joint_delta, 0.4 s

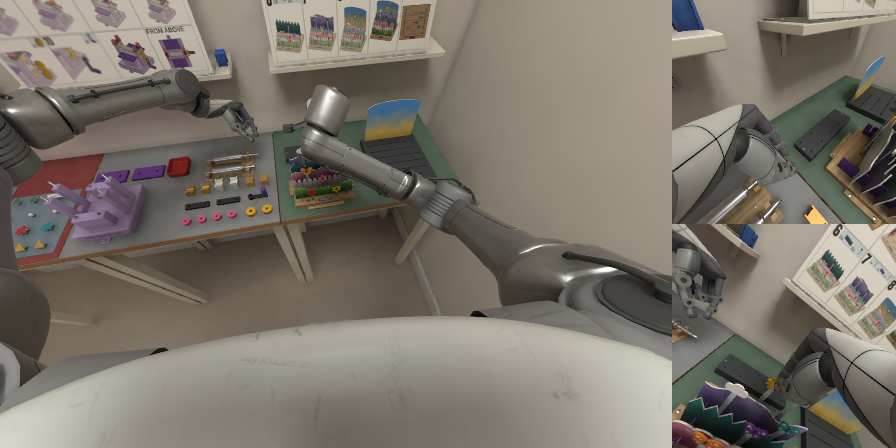R joints 47 18 -48 104 5 -89 59, 697 -9 178, 25 1 -97, 96 7 25, 0, tips 18 45 133, 18 56 135, 7 48 68, -11 47 60. L joints 74 54 -81 76 115 -37 15, 764 197 136, -25 -47 -85, -94 33 9, 4, tips 16 -36 134, 17 -65 136, 7 -47 80, -11 -44 71. Torso joints 758. Base. Camera 124 -6 620, 50 -6 -86, -11 -99 0

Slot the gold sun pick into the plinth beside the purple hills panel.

R495500497497495507501501t504537479i509458471m500500500r500500500 L500500500500500500500501t500500500i500499500m500501499r500500500 B500500500
